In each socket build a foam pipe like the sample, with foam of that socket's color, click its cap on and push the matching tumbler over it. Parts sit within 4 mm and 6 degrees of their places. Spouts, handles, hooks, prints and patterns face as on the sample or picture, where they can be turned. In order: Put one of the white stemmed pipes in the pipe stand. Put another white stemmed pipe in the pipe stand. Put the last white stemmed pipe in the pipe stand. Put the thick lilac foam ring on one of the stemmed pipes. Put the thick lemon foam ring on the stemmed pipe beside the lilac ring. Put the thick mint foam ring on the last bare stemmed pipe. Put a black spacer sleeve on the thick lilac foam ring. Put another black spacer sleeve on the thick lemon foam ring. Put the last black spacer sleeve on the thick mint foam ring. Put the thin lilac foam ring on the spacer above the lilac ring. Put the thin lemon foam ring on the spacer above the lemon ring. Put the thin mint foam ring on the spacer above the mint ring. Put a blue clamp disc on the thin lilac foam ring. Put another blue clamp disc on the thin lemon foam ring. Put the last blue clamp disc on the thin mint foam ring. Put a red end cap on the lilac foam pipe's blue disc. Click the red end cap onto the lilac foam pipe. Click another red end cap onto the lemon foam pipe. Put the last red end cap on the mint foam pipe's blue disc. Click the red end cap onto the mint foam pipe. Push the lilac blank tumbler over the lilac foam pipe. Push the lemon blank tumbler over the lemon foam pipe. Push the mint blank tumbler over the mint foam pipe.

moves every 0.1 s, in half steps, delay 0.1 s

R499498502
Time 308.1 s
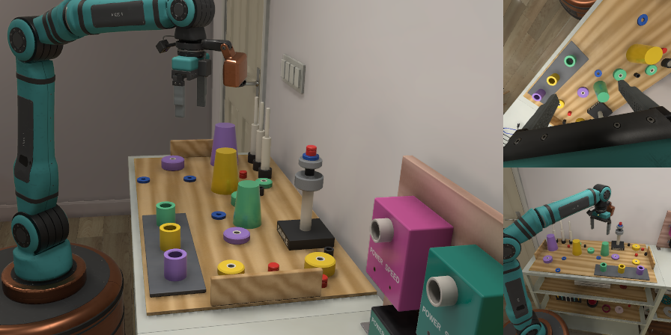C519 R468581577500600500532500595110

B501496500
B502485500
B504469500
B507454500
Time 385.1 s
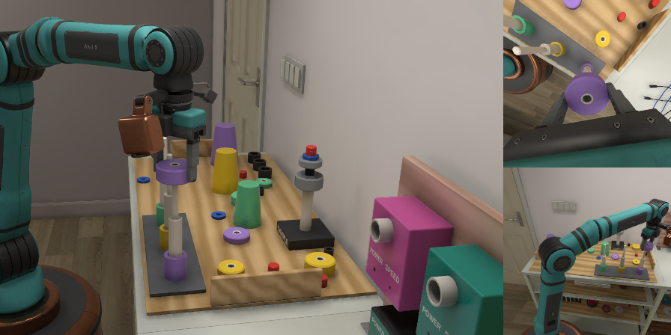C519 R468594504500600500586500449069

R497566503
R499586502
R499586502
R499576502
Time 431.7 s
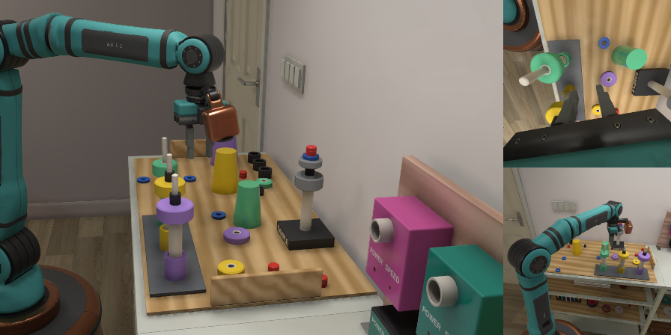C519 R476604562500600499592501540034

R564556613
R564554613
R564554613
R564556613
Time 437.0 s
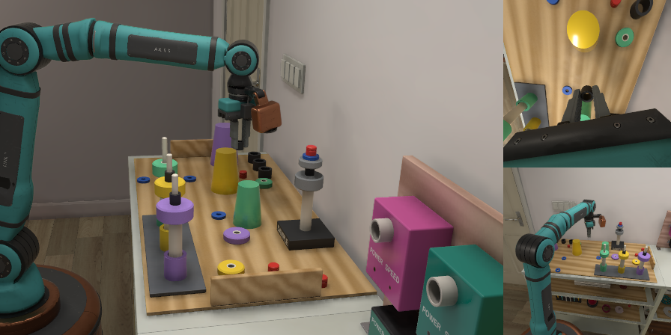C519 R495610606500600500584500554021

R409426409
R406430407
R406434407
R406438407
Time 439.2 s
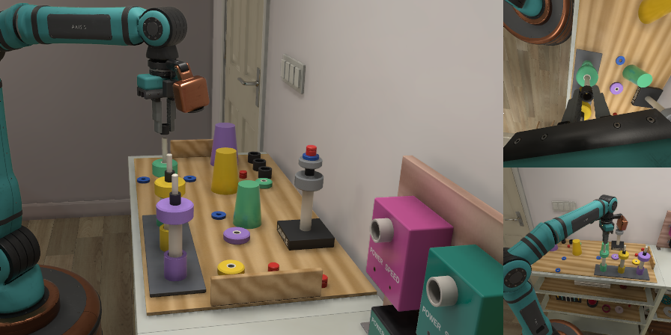C519 R454590564500600500581500558021

R499512502
R499516502
R498522501
R498536501
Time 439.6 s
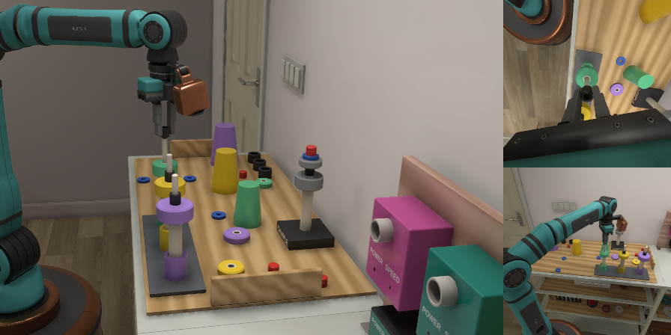C519 R454592565500600500581500558021

R498554501
R498568501
R498570501
R498556501
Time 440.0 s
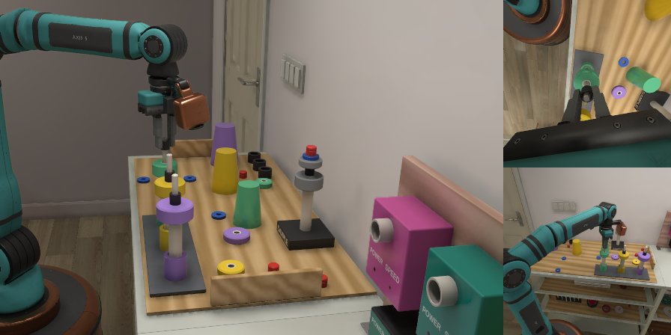C519 R454601564500600500581500558021

R498536501
hold
R498504501500500500513
hold
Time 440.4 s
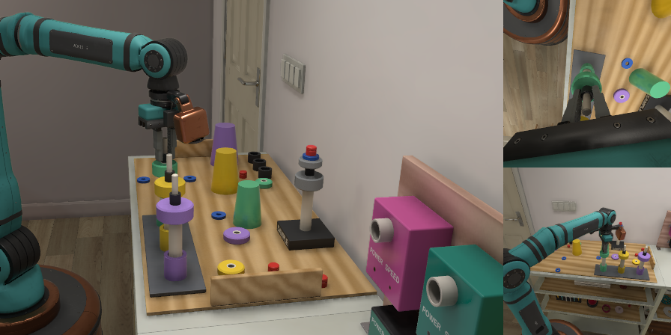C519 R454607564500600500581500558021

hold
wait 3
R498474501
R498444501
R500406500
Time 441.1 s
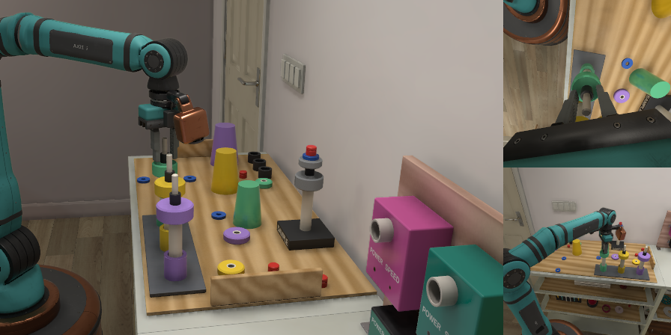C519 R454606564500600500581500558034

R510388497500498500540
R542410488500496500540
R577452479500494500533
R602512472
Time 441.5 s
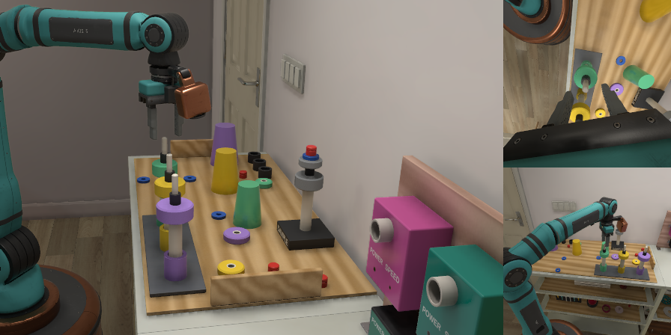C519 R455593564500600500581500558053

R610556470500494500500
R604584472
R598596473500494500500
R593602475500494500500
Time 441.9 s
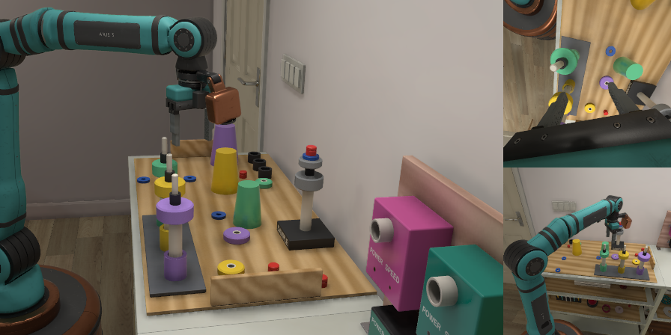C519 R473596559500600500579500561075

R589608476
R583612477499494498500
R575618479
R562624483499494498500
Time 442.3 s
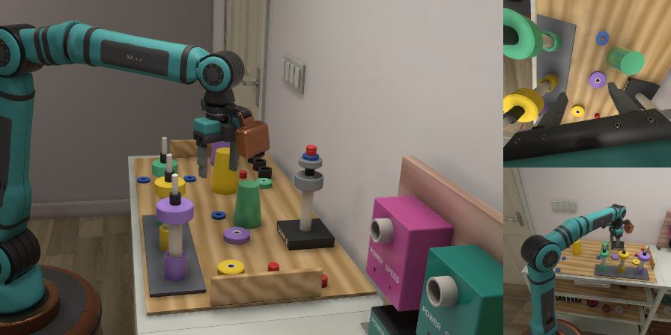C519 R488614555499600500577501564075

R548624487
R531608492499496498500
R515582496
R504548499
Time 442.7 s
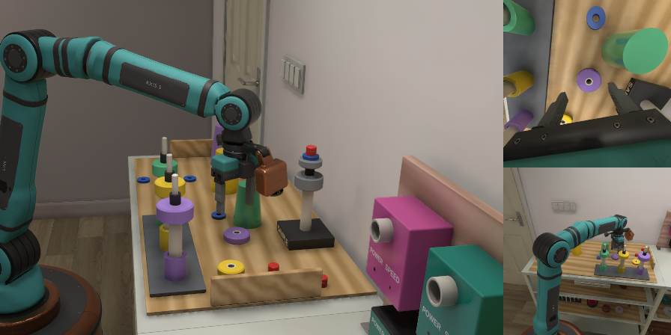C519 R497634552500600500575500566075

R500522500500498500500
hold
hold
hold
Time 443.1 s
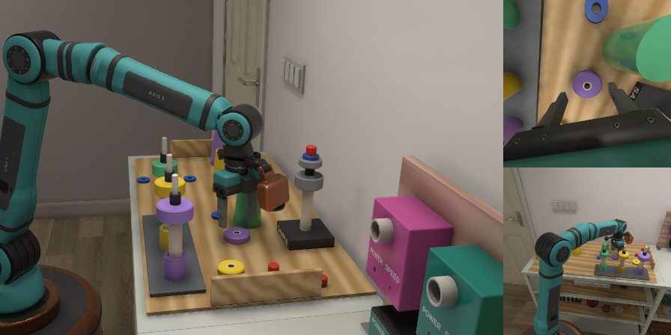C519 R498640552500600500575500566075

hold
R498514501
R498532501
R498548501
R498552501500500500497
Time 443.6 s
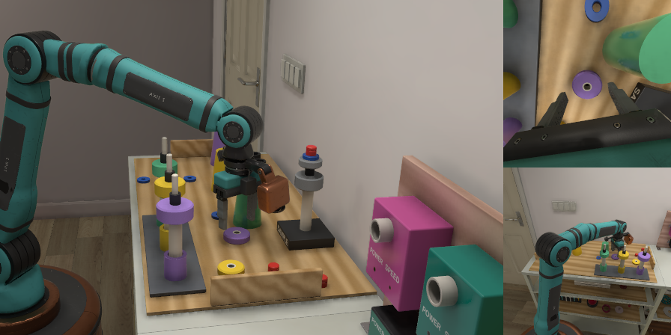C519 R498642552500600500575500567075

R498540501
R498526501
R498512501500500500497
hold
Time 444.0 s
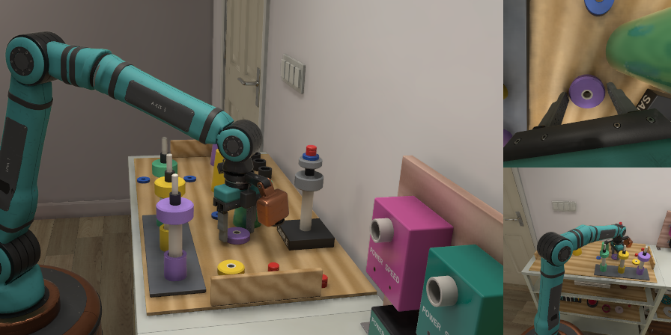C519 R498649552500600500575500567072

R498500501500500500497
hold
R498498501499500498497
hold
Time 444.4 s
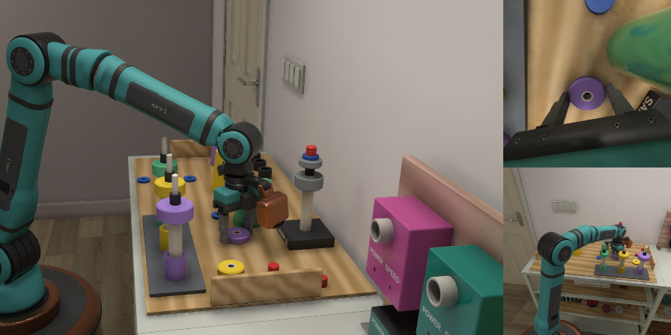C519 R498650552500600500575500567066

R498498501500500500497
hold
hold
R498498501500500500497
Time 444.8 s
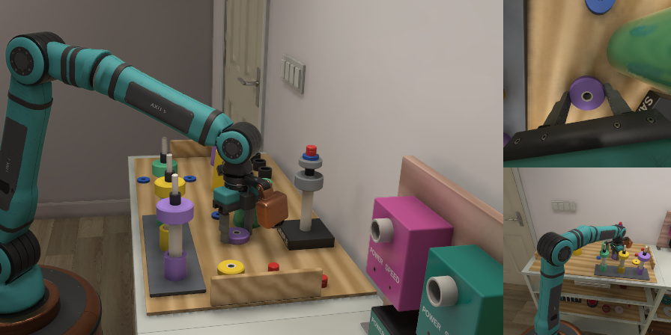C519 R498650552500600500575500567061

hold
hold
R498474501500500500497
R497448497
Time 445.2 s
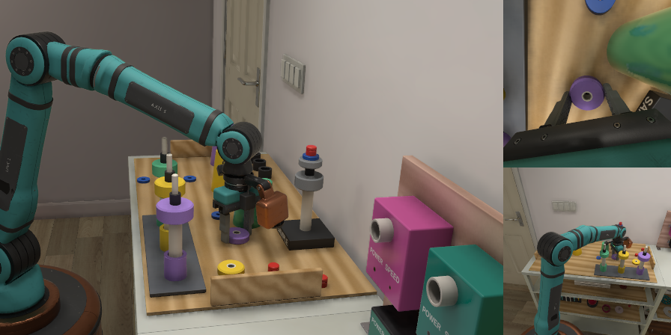C519 R498650552500600500575500567059

R492414488
R483392478500500500497
R475378463
R468376453
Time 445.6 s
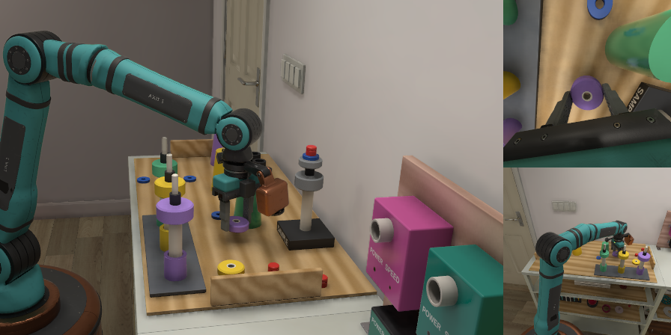C519 R497640551500600500575500567055

R461380442
R459384434500500500497
R456388429500500500496
R453390426
